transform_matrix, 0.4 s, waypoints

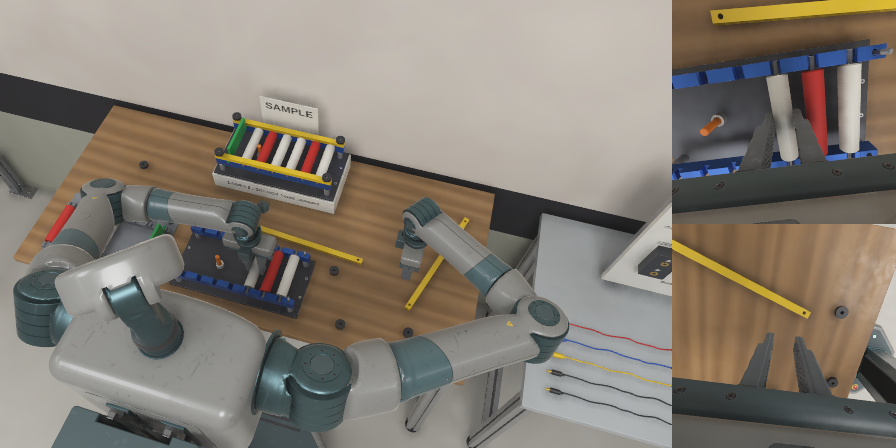R 534 -337 936, 0 0 -100, -100 0 0, 30. L 459 66 861, 0 0 -100, 1 -100 0, 27. Base. Camera -146 -323 2235, 50 13 -86, 28 -96 1
right matrix: 0.004 -1.000 -0.002 0.534 -1.000 -0.004 0.004 -0.337 -0.004 0.002 -1.000 0.936; gripper: 0.030
left matrix: 1.000 0.011 0.002 0.459 0.011 -1.000 0.002 0.066 0.002 -0.002 -1.000 0.861; gripper: 0.027
base: 0.000 0.000 0.000

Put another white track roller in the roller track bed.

right matrix: 0.004 -1.000 -0.002 0.534 -1.000 -0.004 0.002 -0.337 -0.002 0.002 -1.000 0.936
left matrix: 1.000 0.011 0.002 0.459 0.011 -1.000 0.002 0.066 0.002 -0.002 -1.000 0.860; gripper: 0.042
